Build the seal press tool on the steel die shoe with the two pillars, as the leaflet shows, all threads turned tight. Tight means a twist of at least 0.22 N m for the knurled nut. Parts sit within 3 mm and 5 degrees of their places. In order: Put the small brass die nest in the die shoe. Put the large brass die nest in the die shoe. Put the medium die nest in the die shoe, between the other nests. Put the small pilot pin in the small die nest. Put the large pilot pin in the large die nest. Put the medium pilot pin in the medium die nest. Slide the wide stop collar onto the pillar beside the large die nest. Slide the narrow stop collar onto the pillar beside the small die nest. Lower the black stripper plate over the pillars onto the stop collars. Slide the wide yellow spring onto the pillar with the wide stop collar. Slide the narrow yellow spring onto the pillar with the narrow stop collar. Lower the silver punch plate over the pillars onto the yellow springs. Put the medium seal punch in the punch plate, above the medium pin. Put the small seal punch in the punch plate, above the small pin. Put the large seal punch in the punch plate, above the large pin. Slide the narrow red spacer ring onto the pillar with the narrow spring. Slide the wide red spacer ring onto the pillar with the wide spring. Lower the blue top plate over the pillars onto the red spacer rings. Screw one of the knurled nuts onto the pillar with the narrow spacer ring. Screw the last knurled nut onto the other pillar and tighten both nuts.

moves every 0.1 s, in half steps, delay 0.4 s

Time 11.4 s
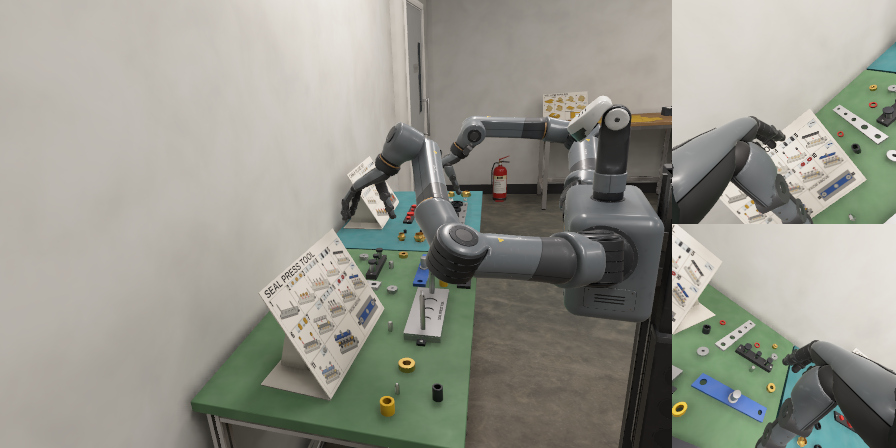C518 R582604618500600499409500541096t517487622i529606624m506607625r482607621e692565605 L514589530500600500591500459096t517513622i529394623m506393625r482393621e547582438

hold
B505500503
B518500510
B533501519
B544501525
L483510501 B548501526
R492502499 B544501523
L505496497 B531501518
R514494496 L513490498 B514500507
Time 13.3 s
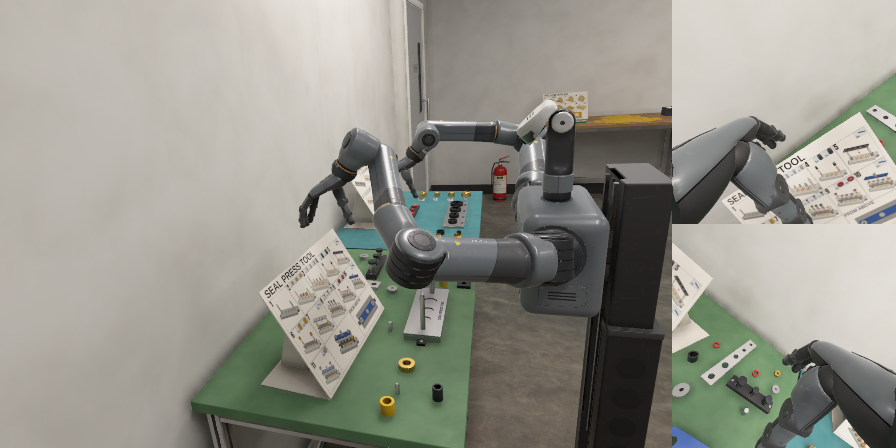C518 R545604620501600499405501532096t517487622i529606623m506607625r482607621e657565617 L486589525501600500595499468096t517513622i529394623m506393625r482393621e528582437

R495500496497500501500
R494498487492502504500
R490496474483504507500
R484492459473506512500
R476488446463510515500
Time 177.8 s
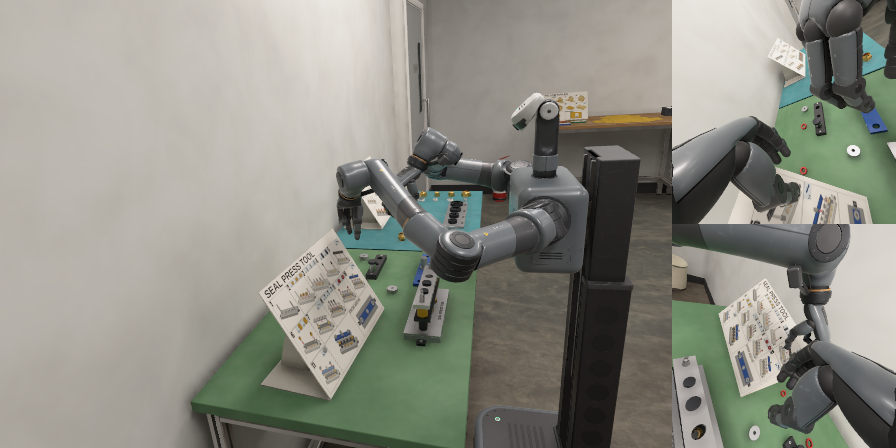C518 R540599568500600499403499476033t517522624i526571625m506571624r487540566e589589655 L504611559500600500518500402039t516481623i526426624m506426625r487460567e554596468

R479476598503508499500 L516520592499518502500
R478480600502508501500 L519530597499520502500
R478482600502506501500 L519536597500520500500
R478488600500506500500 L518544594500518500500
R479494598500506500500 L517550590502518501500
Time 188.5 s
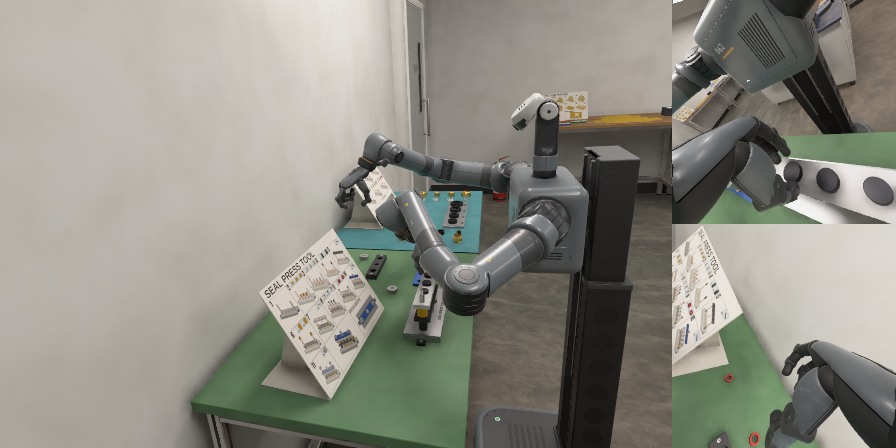C518 R503612606501600501402501480027t517516609i527575609m506544575r487540566e594599661 L556641552501600502408502460039t516480624i526425625m506425625r487458560e559615464

R464590463499492502500t500502500i500499500m500499500r500500501 L475436492500464500500
R468594469497492501500t500505499i499494499m500500499r500500499 L470436490500464500500
R473596472497492501500t500499501i500502501m500500501r500500501 L465440491500464500500r500500501
R480596479499492502500e495536477 L459444489498464499500
R484596484499494502500e497530482 L456446488498464499500
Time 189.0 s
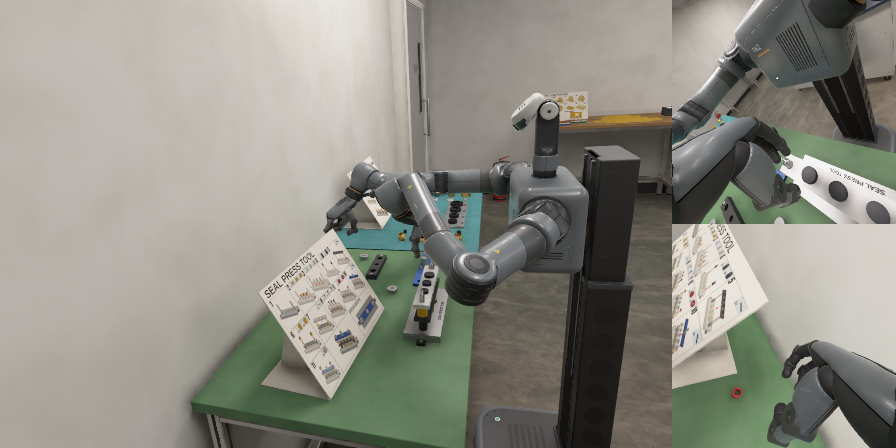C518 R491634594501600501404501473018t517522607i526570608m506544574r487540566e587608651 L551625551500600502424502435040t516481624i526425625m506425625r487460566e561605459

R489588488499494502500e501530485 L452450485500464500500
R494576494500494500500e501534484 L451454484500464500500
R499554497e503526490 L448456485499464502500
R500536500 L446458485499464502500
R499522502499498502500 L444460484500464500500
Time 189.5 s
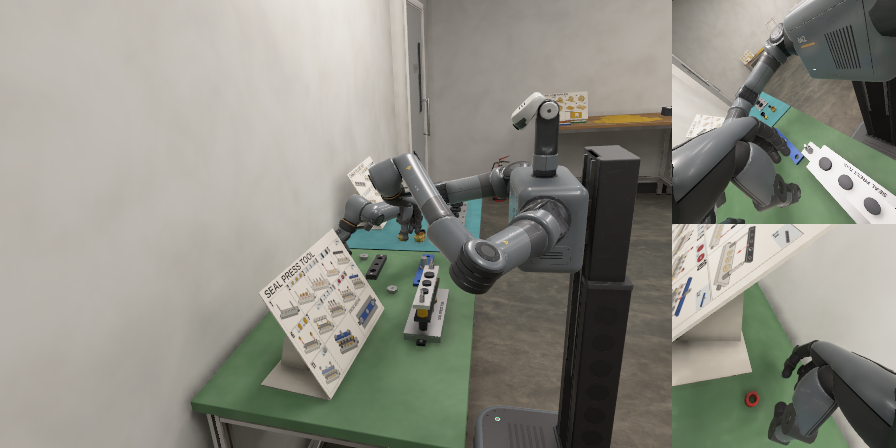C518 R486660588501600500406501466020t517521608i526572609m506544575r487540567e585617645 L540609547500600502451501413040t516481624i526425625m506425625r487460567e563597456

R502514501 L442464483500464500500
R500508500 L440468483498464499500
L439470482497464501500
L439472482499464502500
L439476482499464502500
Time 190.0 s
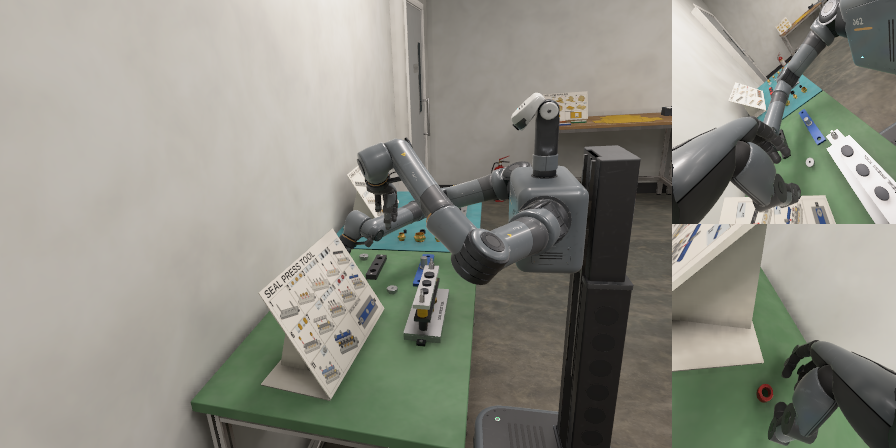C518 R486669588500600500407500464020t517521608i526572609m506544575r487540567e586621643 L525598543500600501483501401040t516481624i526425625m506425625r487460567e564592456

L437480481500466500500e498484506
L437486481500466500500e492486510
L443494481499470502500e493494508
L452502485499474502500e496498505
L471510491499482502500
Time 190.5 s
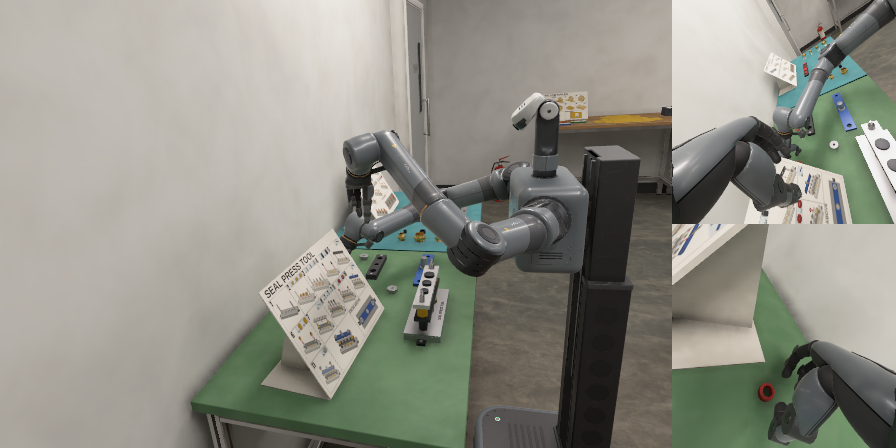C518 R486670588500600500407500464020t517521608i526572609m506544575r487540567e586621643 L508591538500600500517500401040t516481624i526425625m506425625r487460567e562588458

L487518496499488502500
L496516499
L498510499500498500500
hold
hold
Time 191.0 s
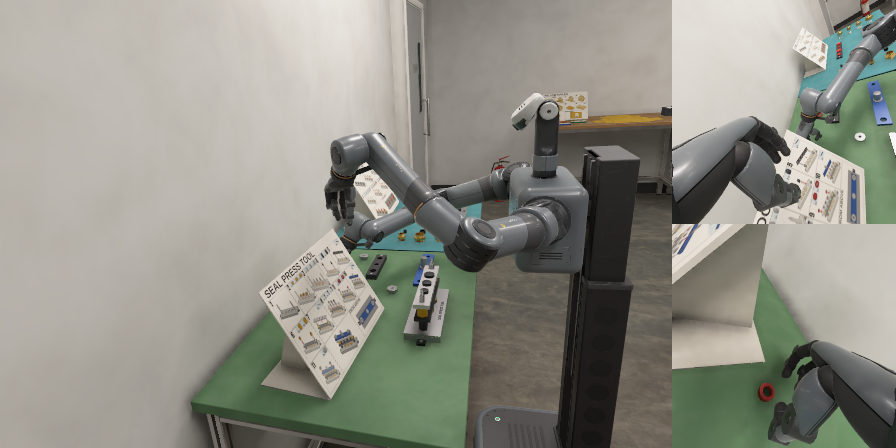C518 R485670588500600500407500464020t517521608i526572609m506544575r487540567e586622643 L497593534500600500537500407040t516481624i526425625m506425625r487460567e561588459

hold
R503516490500502500500
R504532482
R503534484
R500524494 L500500500
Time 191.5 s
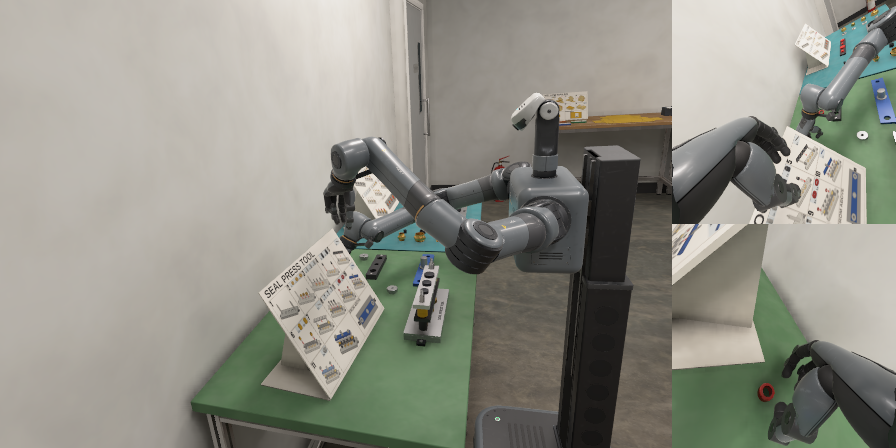C518 R485670588500600500407500464020t517521608i526572609m506544575r487540567e586621643 L497594534500600500538500407040t516481624i526425625m506425625r487460567e562588459

R500518500
R502512501
R502510501
R500506500
R500504500
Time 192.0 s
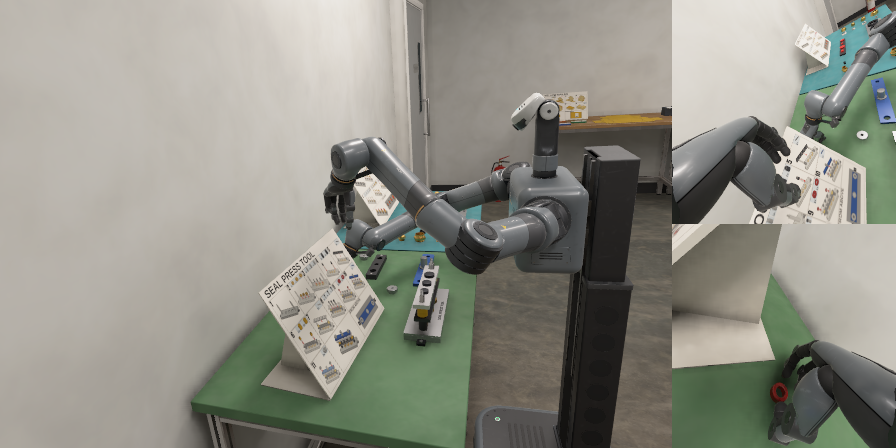C518 R486677585500600500406500465020t517521608i526572609m506544575r487540567e586625641 L497594534500600500538500407040t516481624i526425625m506425625r487460567e562588459

R500502500
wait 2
R499502497t500505500i500495500
hold
Ri500495500
Ri500495500
Ri500495500
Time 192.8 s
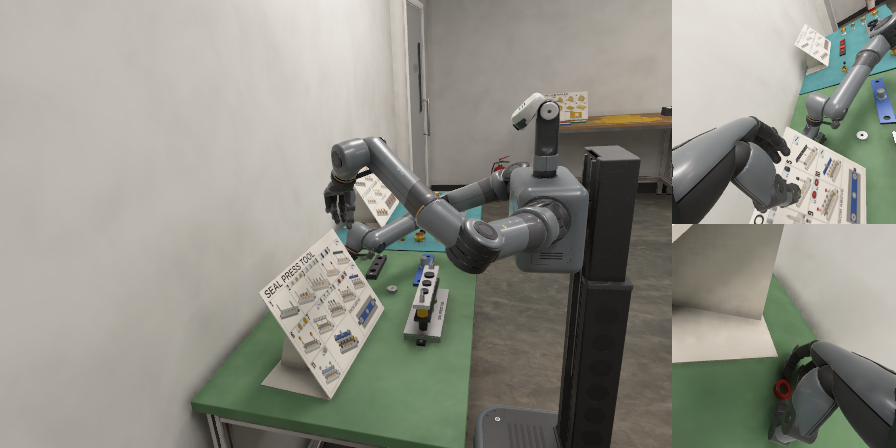C518 R486678585500600500406500465020t517521608i526572609m506544575r487540567e586625640 L497594534500600500538500407040t516481624i526425625m506425625r487460567e562588459

Rt500502500i500498500
Rt500500499m500500499r500500499
Rt500502499i500498499m500500497r500500497
hold
Rt501503499i500496499m500500497r500500497
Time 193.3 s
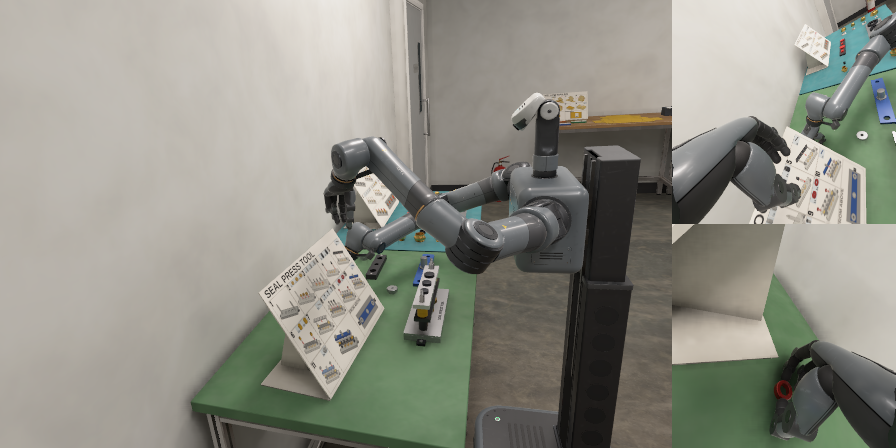C518 R486678585500600500406500465012t517526608i526564609m506544575r487540567e586625640 L497594534500600500538500407040t516481624i526425625m506425625r487460567e562588459

Rm500500497r500500497
Rm500500497r500500497
Rt500502500i500495499m500500497r500500497
Rm500500497r500500497 Lt500504500i500495501m500504498
Lt500513501i501486502m500517488
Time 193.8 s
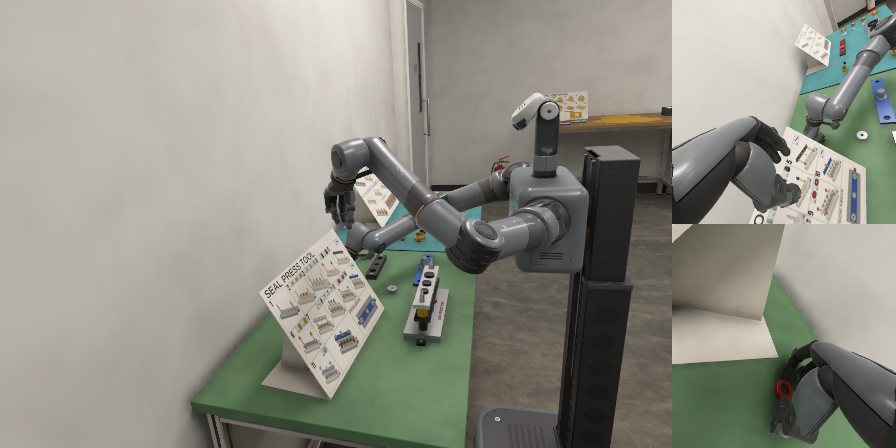C518 R486678585500600500406500465011t518527607i526564609m506544571r487540563e586626640 L497594534500600500538500407040t516481624i526425625m506425625r487460567e562588459

Rm500500497r500501498 Lt501523500i502480501m500529469
Lt501523499i502477498m500524460
Lt501519497i502484497m500512466
Lm500502486
Lm500501494
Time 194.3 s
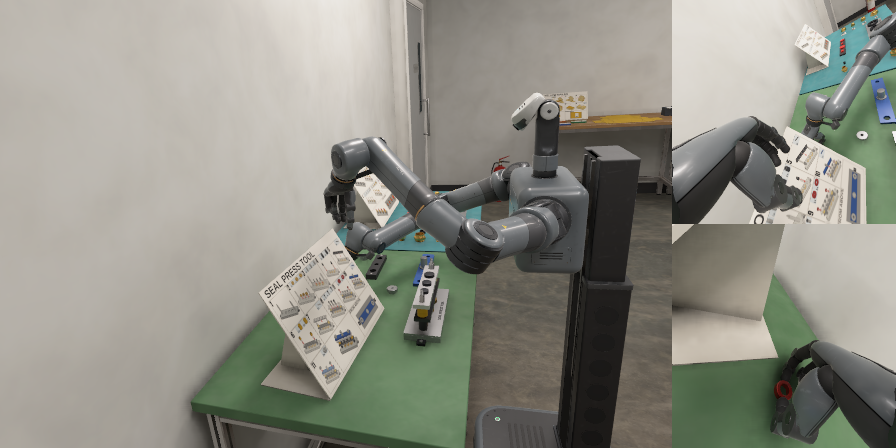C518 R486678585500600500406500465011t517527608i525564609m506544566r487541559e586626640 L497594534500600500538500407050t516494625i527411627m506444610r487460567e562588459

Lm500500497
hold
hold
Lm500500499
hold
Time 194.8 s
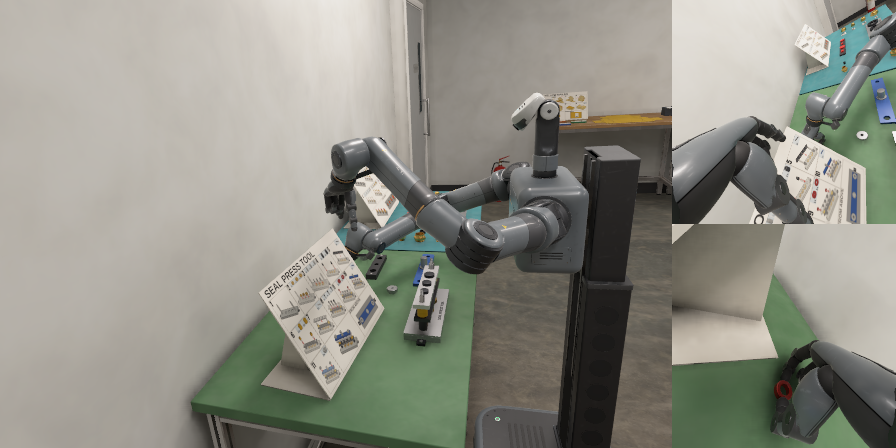C518 R486678585500600500406500465011t517527608i525564609m506544565r487541558e586625640 L497594534500600500538500407071t517513622i529395624m506456577r487460567e562588459

hold
R499486502
R499466502
R500444500
R503430499
R501414498e489458509
R500402500
R500394500
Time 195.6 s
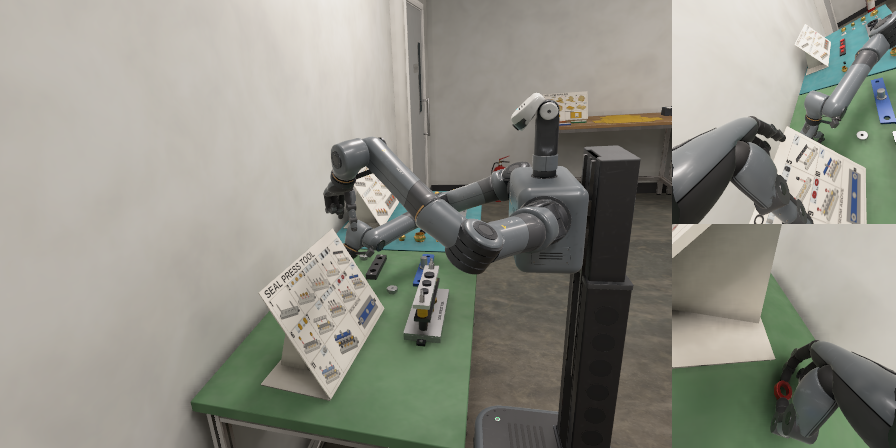C518 R486673585500600500406500465011t517527608i525564609m506544565r487541558e585623642 L497594534500600500538500407071t517513622i529395624m506456575r487460567e562588459

R500392500
R500392500
R501392498
R501392498e488440492
R501392498
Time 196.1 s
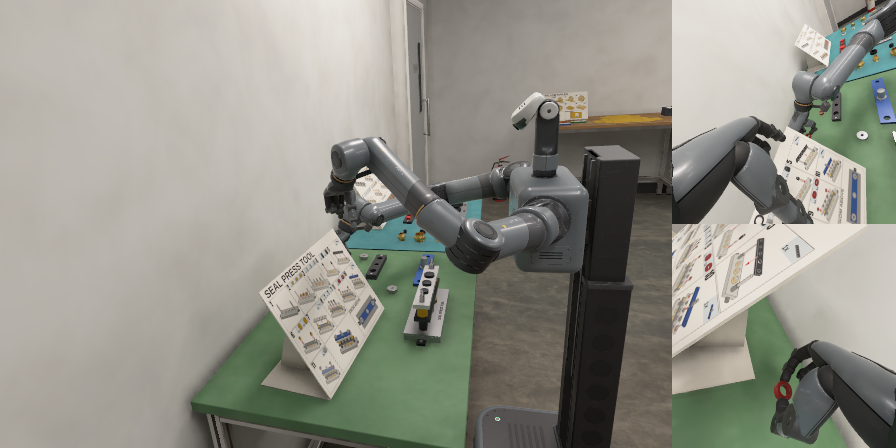C518 R486648585500600500406500465011t517527608i525564609m506544565r487541558e583611644 L497594534500600500538500407071t517513622i529395624m506456575r487460567e562588459

R509398492
R520408477500498500500
R539436452500496500500
R558464431500494500500
R568482421500494500500
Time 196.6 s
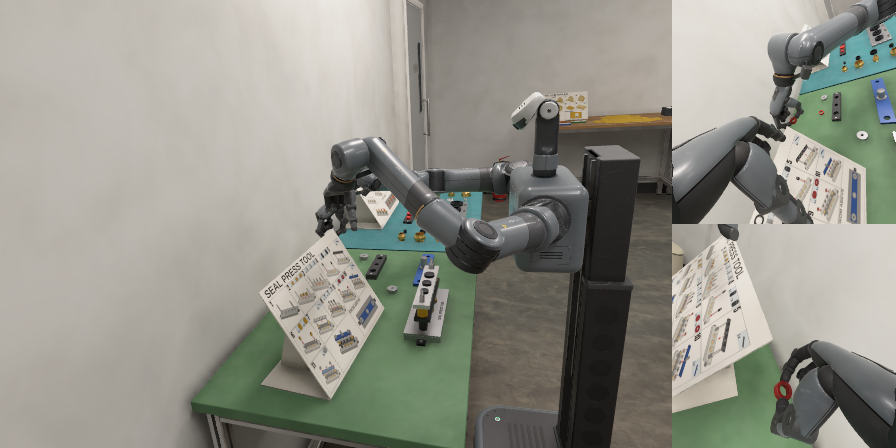C518 R486619585500600500406500465011t517527608i525564609m506544565r487541558e580597641 L497594534500600500538500407071t517513622i529395624m506456575r487460567e562588459

R571490418501494498500
R572498416501494498500e494494485
R570502415500494500500
R569508417500494500500
R571510418501494498500
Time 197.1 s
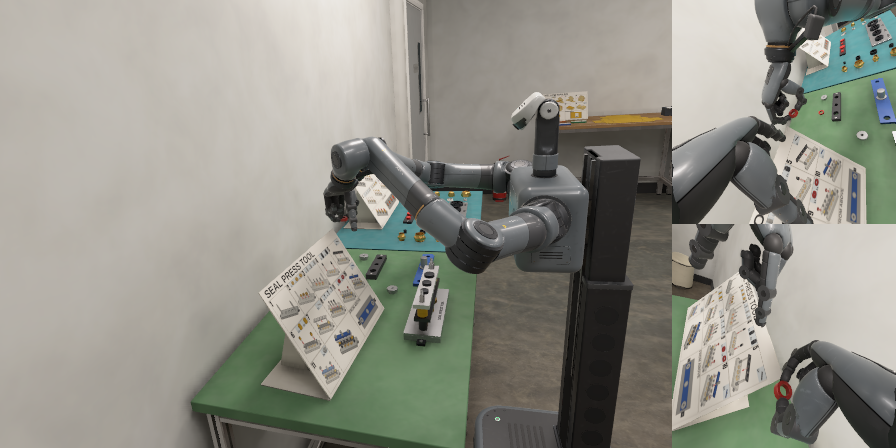C518 R499607569500600500408500461011t517527608i525564609m506544565r487541558e579594639 L497594534500600500538500407071t517513622i529395624m506456575r487460567e562588459

R571514418501494498500
R568518419500494500500
R568526421498494499500
R568532421498494499500
R565540424500494500500e490508461
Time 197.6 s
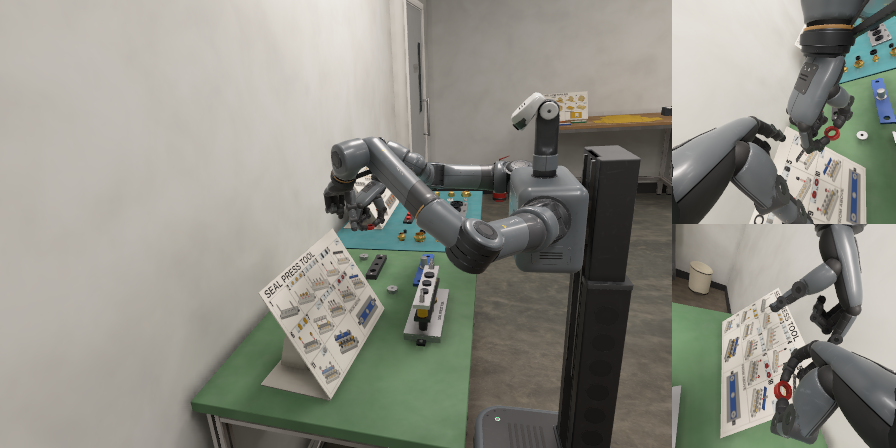C518 R519608546500600501410500456011t517527608i525564609m506544565r487541558e577594632 L497594534500600500538500407071t517513622i529395624m506456575r487460567e562588459

R561550427500494500500e492510460
R554564438500494500500e495520465
R543576453500494500500e497530472
R526578473e500534487
R510574489498496499500e503536499
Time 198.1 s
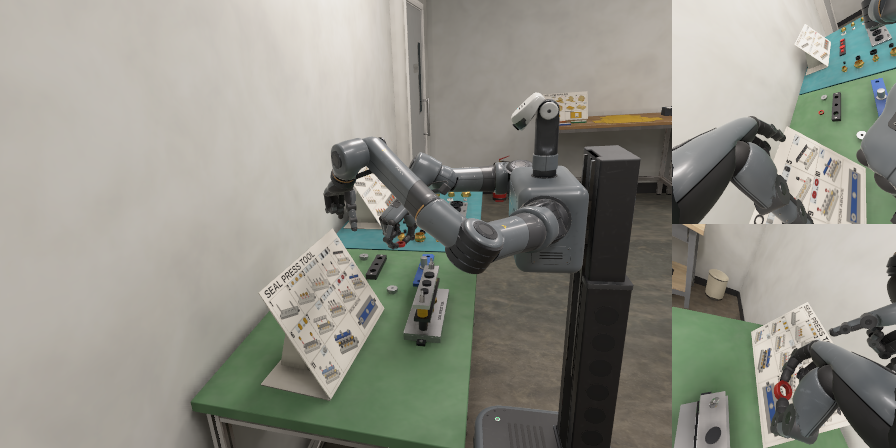C518 R536617525500600500413500451011t517527608i525564609m506544565r487541558e574596622 L497594534500600499538500407071t517513622i529395624m506456575r487460567e562588459

R503554499498498499500e503524505
R502538501e503516505
R500524500
R500514500
hold
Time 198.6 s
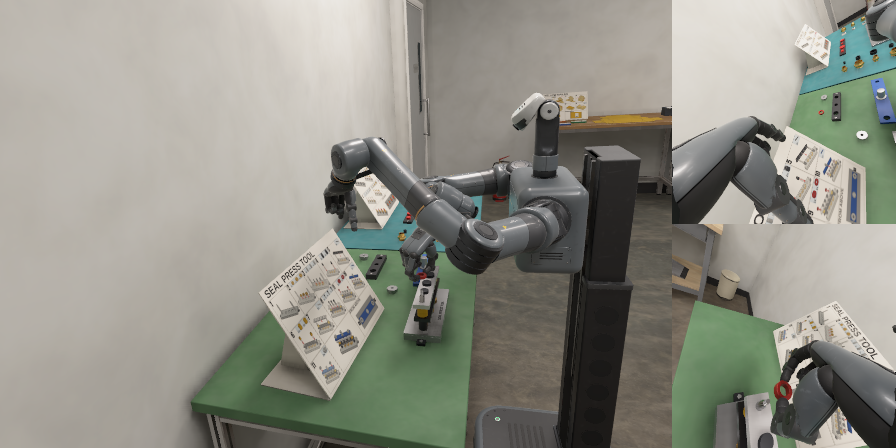C518 R544636516500600500415500448011t517527608i525564609m506544565r487541558e574604619 L497594534500600500538500407071t517513622i529395624m506456575r487460567e562588459

R499502502
hold
hold
hold
R501500503502500501500
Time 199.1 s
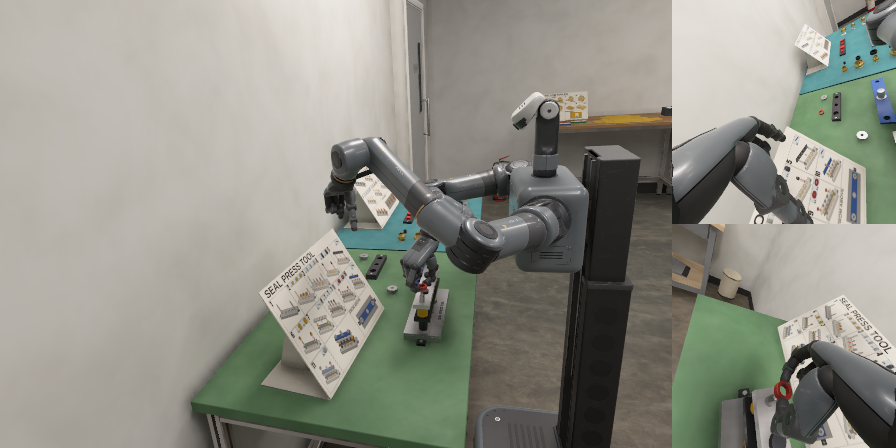C518 R544641516500600500415500448011t517527608i525564609m506544565r487541558e575606619 L497594534500600500538500407071t517513622i529395624m506456575r487460567e562588459

R503504505501500503500
R501512503
R502520501
R502522501
R500522500
R500522500
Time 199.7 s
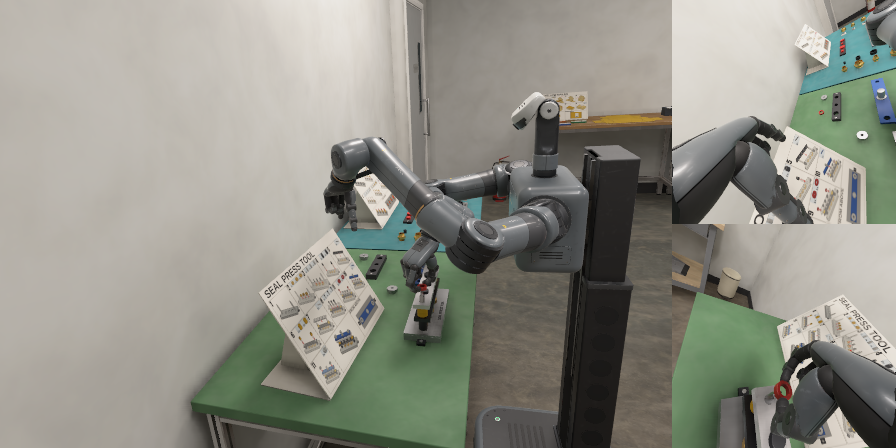C518 R544642516499600501415499448011t517527608i525564609m506544565r487541558e575606620 L497594534500600500538500407071t517513622i529395624m506456575r487460567e562588459

R500522500
R500520500
R502518501
R502512501
Rt500502499m500501500r500501500
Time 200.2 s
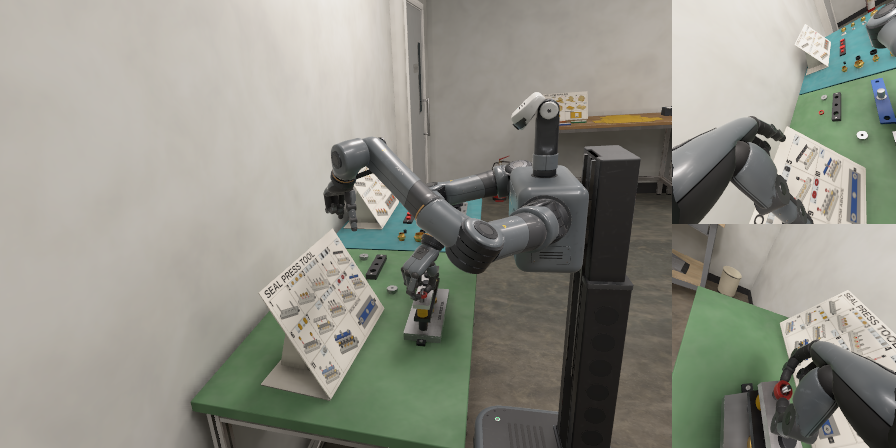C518 R544648516499600501415499448011t517527608i525564609m506544565r487541558e575609620 L497594534500600500538500407071t517513622i529395624m506456575r487460567e562588459

Rt500501499i500497498m500500501r500500501
Rm500500502r500500502
Ri500498499
Rt501500500i500499500m500500499r500500499
Rt500499500i500500501
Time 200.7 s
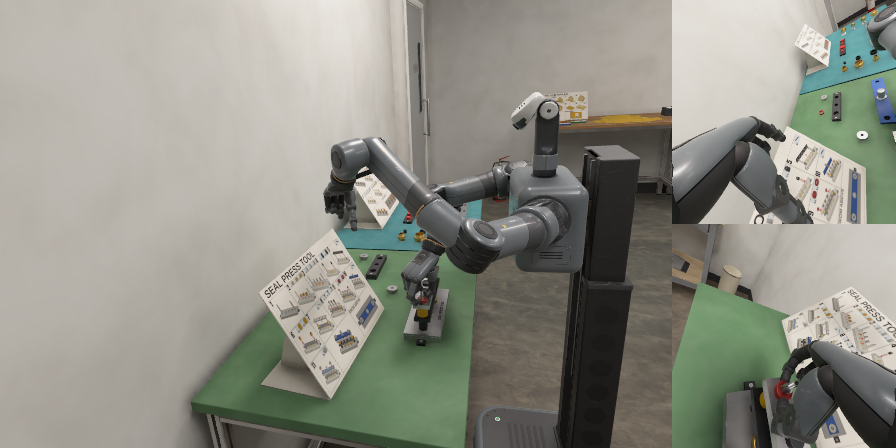C518 R545651516499600501415500448011t517527608i525564609m506544565r487542558e576611620 L497594534500600500538500407071t517513622i529395624m506456575r487460567e562588459

Rt500498500i500501500
Rt500498500i500502500
Rt500497500i500502499
Rt500495500i501506499m500500502r500500501
Rt500497500m500500505r500499505
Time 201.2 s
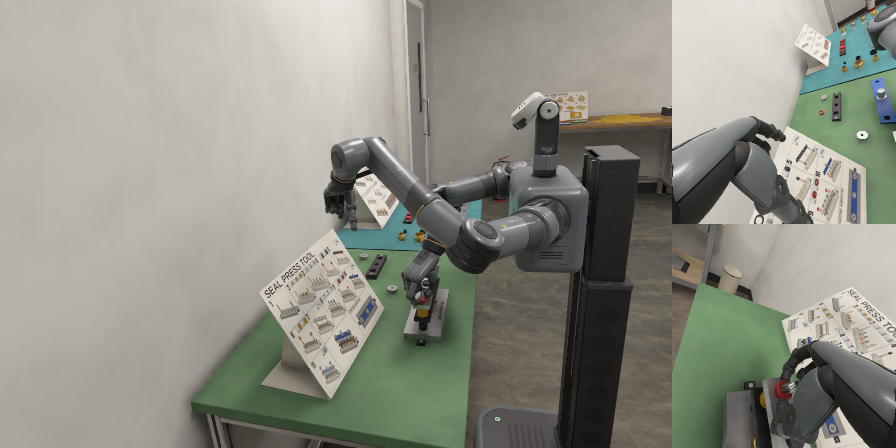C518 R545651516499600501415499448013t517526608i526565610m506544565r487542558e576611620 L497594534500600500538500407071t517513622i529395624m506456575r487460567e562588459

Rm500500506r500499505
Rm500500506r500499506
R500498500m500500505
R500484500r500500503
R500466500
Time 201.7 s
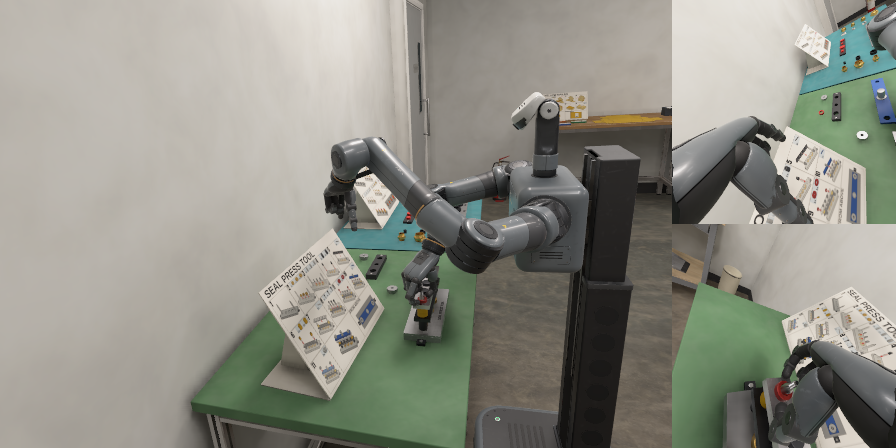C518 R545651516499600501415499448020t517521608i526572609m506544570r487541562e576611620 L497594534500600500538500407071t517513622i529395624m506456575r487460567e562588459

R500448500
R501432503500502500500
R501418511502506501500
R497408522500508500500e496452507
R494408538500508500500
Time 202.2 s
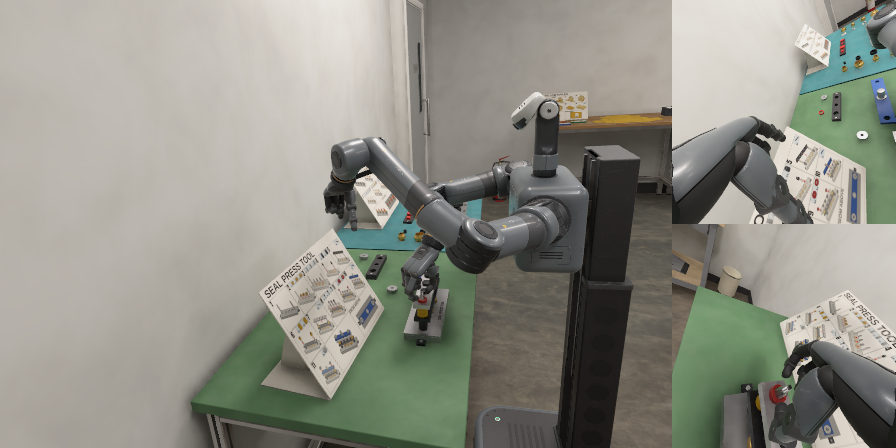C518 R544644516499600500415499448020t517521608i526572609m506544574r487540566e575608620 L497594534500600500538500407071t517513622i529395624m506456575r487460567e562588459

R491412554500510500500
R488420568501510498500
R488430576501510498500
R488438582500510500500
R486444588500510500500
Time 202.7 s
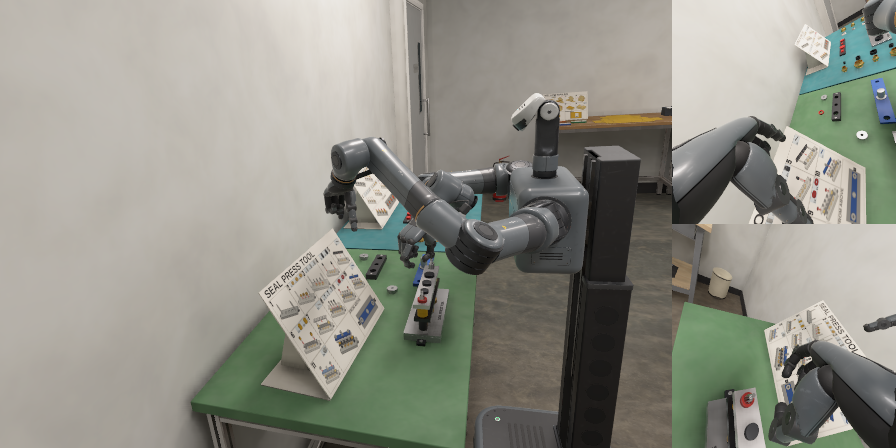C518 R543621524498600501411499454020t517521608i526572609m506544574r487540566e575598624 L497594534500600500538500407071t517513622i529395624m506456575r487460567e562588459

R484450594503508499500
R484454594503510499500 L501498504t499497501i499507501
R484460596501510498500 L500490519500498500500t500492502i499513502
R485464598500510500500 L500484538t500489501i499515498
R484468600500510500500 L501492561500496500500t500490501i499512494
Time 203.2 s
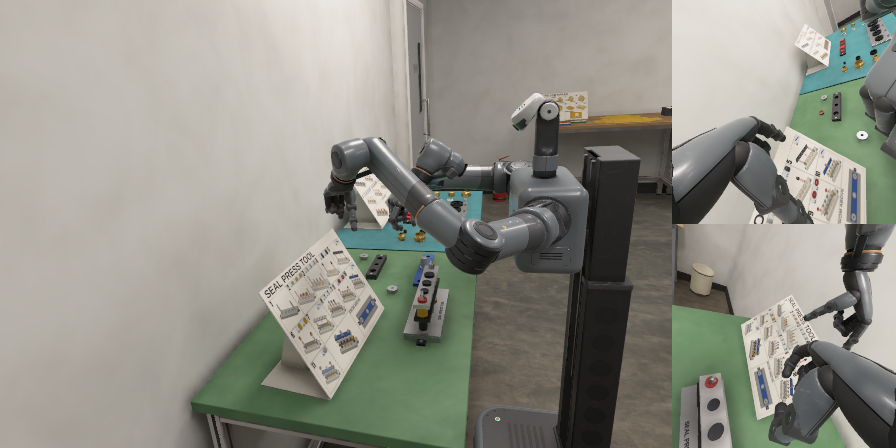C518 R540605544499600500408499462020t517521608i526572609m506544574r487540566e578594635 L497594534500600500538500407071t517513622i529395624m506456575r487460567e562588459

R484470602500510500500 L502506578t499490498i499511488
R482472601501510498500e540492553 L501518593499496502500t500489492i499511487
R482476601503510499500e539496548 L501526599499494502500t500487486i499510491
R483478604502510501500e540502545 L502532604500492500500t501489486i500503496
R484482602500510500500e543500543 L503536602500494500500t500491492i500502499
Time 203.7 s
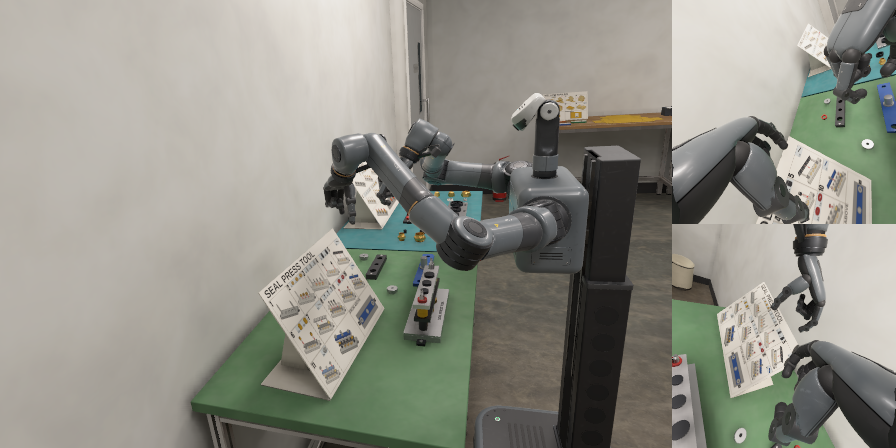C518 R535594574499600500404499471020t517521608i526572609m506544574r487540566e588594654 L497593547500600500540500408046t517499623i527417618m506456575r487460567e556588466

R483486604500510500500e542502539 L501542601502494501500t500500502i500504499r500500499
R483488604500510500500 L501546599502494501500t500495501i499509497m500500498r500500498
R484494602501510498500 L503552595501494503500t500497498i500502500m500501500r500500499
R485498598501510498500 L501554593501494503500t501491495i500504499m500500498r500500499
R486506588502508501500 L500560590502494501500t501488494i500507497m500500497r500500497
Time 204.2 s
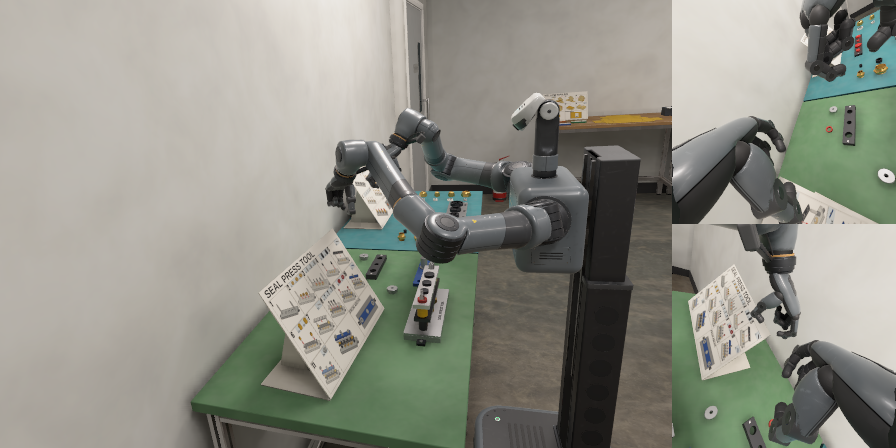C518 R530589602499600500402500480020t517521608i526572609m506544574r487540566e599594666 L497601574500600499545499411025t517483609i526426609m506456575r487460567e548590482

R488512574502506501500 L499564588502492501500t499502500i500496501m500500501r500500501e491514560
R493520546500506500500 L500568584e493518561
R498524520 L501572580501494503500t499508502
R498518506 L501580574502492501500r500500501
R499510504 L499586567500492500500
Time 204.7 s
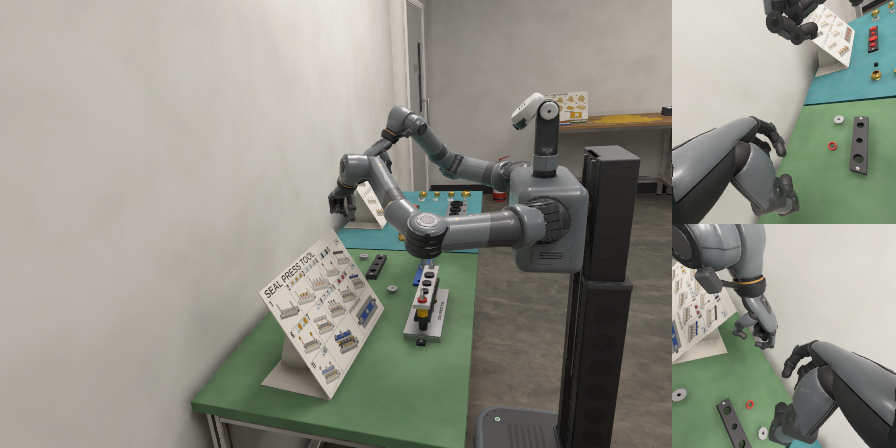C518 R526589627500600501401500488020t517521608i526572609m506544574r487540566e609596673 L498617599500600499551499414012t518473606i526434607m506456572r487460564e544595499

L499590561500494500500
R500502500 L499594554501494503500
L500598544501494503500
L500598534502494501500e513538532
L500590521502494501500
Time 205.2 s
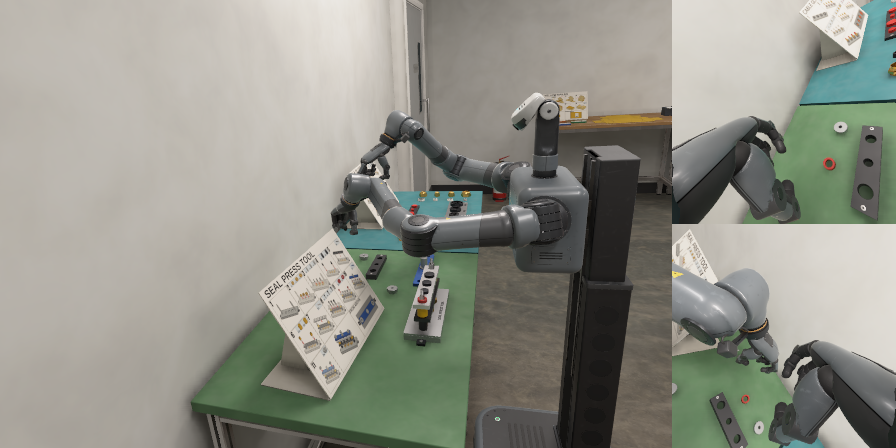C518 R526594630500600500401500490020t517521608i526572609m506544574r487540566e611598675 L498638619500600498555499417023t517481608i526427609m506457575r487460567e544603516

L499582510502494501500
L499562504
L499540502
L498524499
L501516498
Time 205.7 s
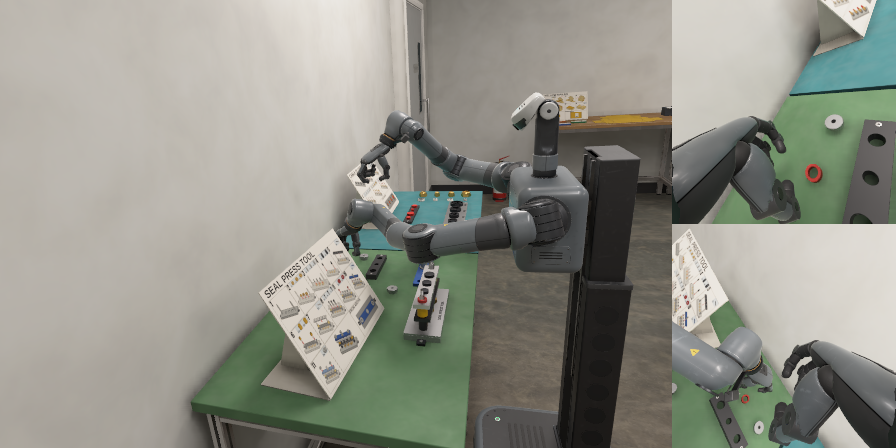C518 R526594630500600500401500490020t517521608i526572609m506544574r487540566e611598675 L498663627500600499560499420023t517481608i526427609m506457575r487460567e548613525

L501508498
hold
L500500500
hold
hold
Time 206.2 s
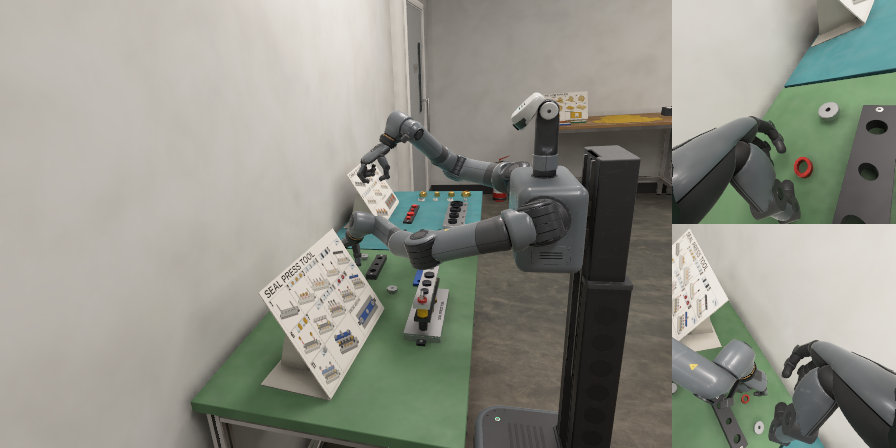C518 R526594630500600500401500490020t517521608i526572609m506544574r487540566e611598675 L498670627499600499560500420023t517481608i526427609m506457575r487460567e549617525

L508516509500498500500
L515530518
L512530514
L504522506
L500518500
L501514498
L500510500
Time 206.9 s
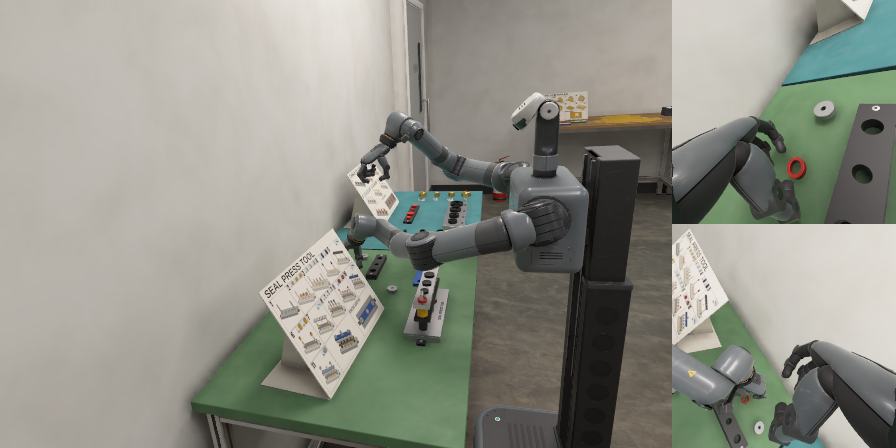C518 R526594630500600500401500490020t517521608i526572609m506544574r487540566e611598674 L500674630499600499561500420023t517481608i526427609m506457575r487460567e550619528

L500506500
L500504500
hold
hold
Lt500495500i499505500
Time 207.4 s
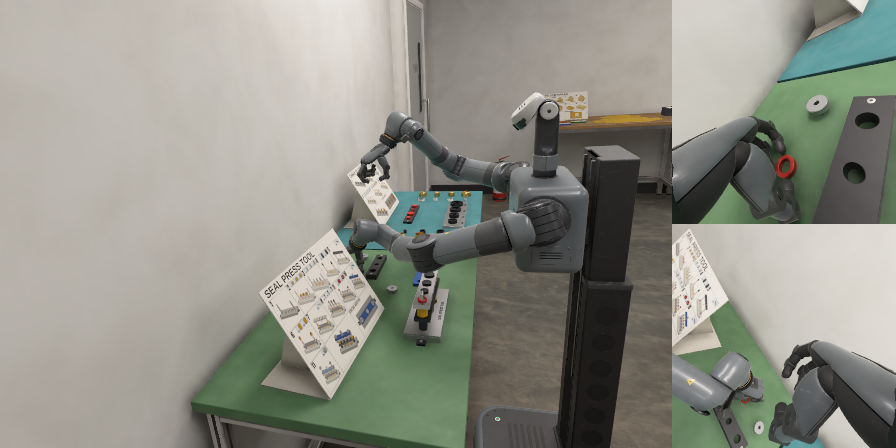C518 R526594630500600500401500490020t517521608i526572609m506544574r487540566e611598675 L500678630499600499561500421023t517481608i526427609m506457575r487460567e551621529

hold
L503502499
Li499505500
L500502500t500498500
Li499505500
Lt501500500i500501500
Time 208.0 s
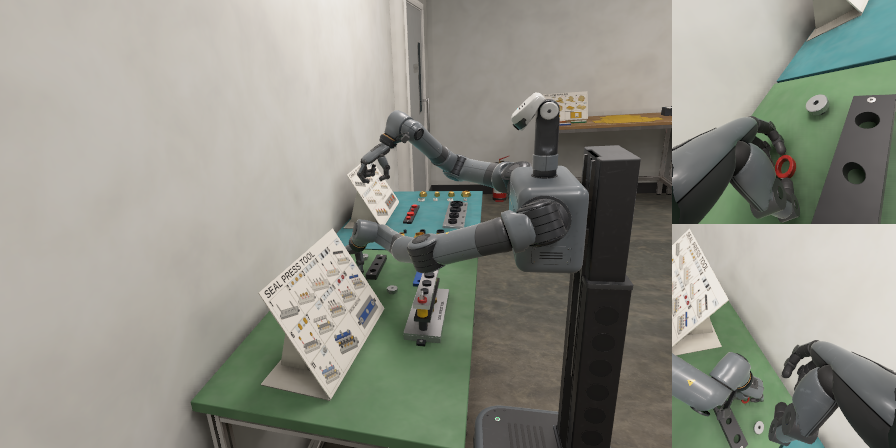C518 R526594630500600500401500490020t517521608i526572609m506544574r487540566e611598675 L500678630499600500561500421017t517477608i526431609m506457575r487460567e551621528

Lt501498499i500502499m500500497r500500497
hold
Lt501496499i500504499m500500497r500500497
Lt500497499m500500497r500500497
hold
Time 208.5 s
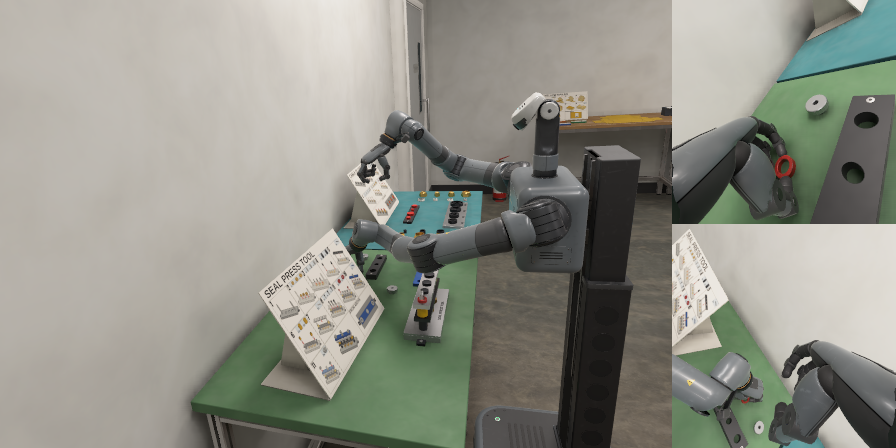C518 R526594630500600500401500490020t517521608i526572609m506544574r487540566e611598675 L500678630499600499561500421014t517476608i526434609m506457575r487460566e551621529

Lm500500497r500500497
R500496500 L500498500e497488501
R500486500e500486500 L500488500m500500497r500499498e497480501
R500476500e500476500 L500476500e499474502
R500468500e500468500 L501468498e501468503
